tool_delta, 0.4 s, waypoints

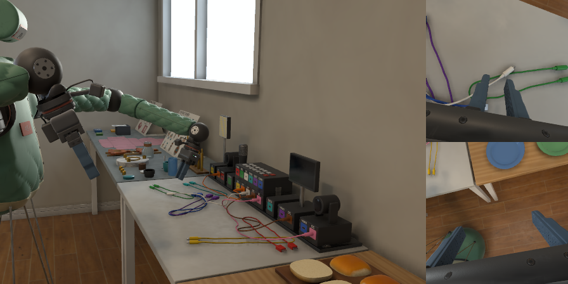R -249 197 837, 39 91 15, 36 0 -93, 110. L -135 458 1767, -38 90 -20, -45 1 89, 26. Base. Camera 549, 0 17 99, 100 -2 0

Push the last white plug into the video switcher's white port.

R500500500 L516529531476498550500 B500500500
